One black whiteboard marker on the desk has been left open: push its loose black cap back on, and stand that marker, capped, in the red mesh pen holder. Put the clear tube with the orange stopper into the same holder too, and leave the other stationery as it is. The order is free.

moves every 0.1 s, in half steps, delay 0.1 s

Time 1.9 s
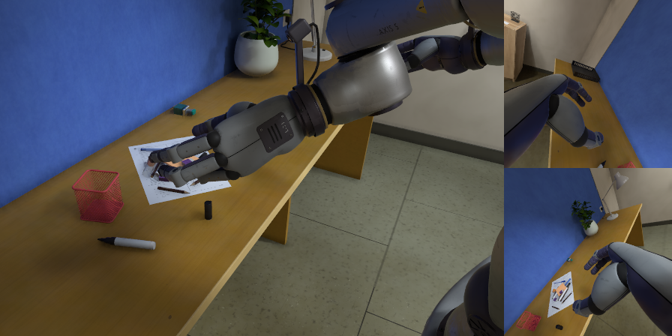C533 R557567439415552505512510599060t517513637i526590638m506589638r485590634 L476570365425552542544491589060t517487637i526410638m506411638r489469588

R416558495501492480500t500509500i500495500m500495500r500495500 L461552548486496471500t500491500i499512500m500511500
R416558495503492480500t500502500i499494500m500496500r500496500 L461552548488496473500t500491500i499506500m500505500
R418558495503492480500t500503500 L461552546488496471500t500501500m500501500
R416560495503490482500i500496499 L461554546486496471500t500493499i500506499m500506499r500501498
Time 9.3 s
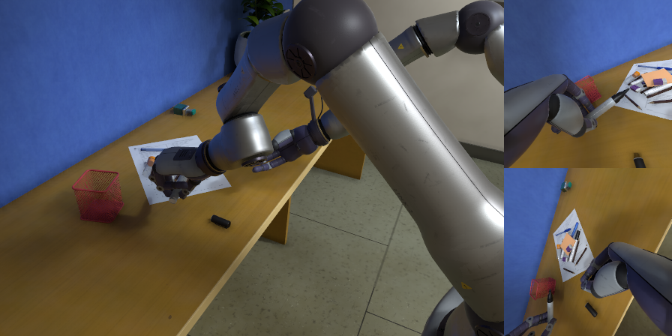C533 R502622454412519457481571568000t516547637i523559638m505556638r488556634 L464627422484595527592525470011t516464637i524436638m505437638r489472571

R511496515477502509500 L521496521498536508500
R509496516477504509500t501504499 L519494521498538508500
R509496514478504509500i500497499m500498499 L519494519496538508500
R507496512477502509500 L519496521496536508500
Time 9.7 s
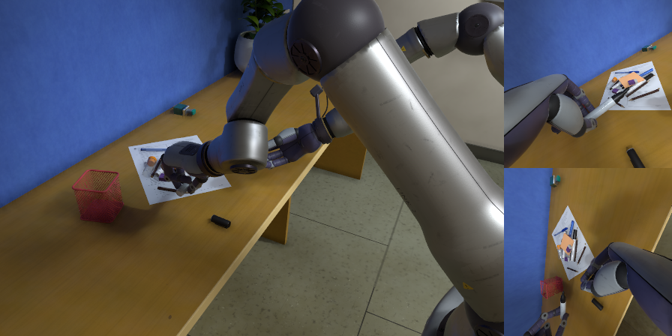C533 R504621457410505457478580556000t516548637i523559638m506557638r488556634 L468626426486595529578528445011t516464637i524436638m505437638r489472571

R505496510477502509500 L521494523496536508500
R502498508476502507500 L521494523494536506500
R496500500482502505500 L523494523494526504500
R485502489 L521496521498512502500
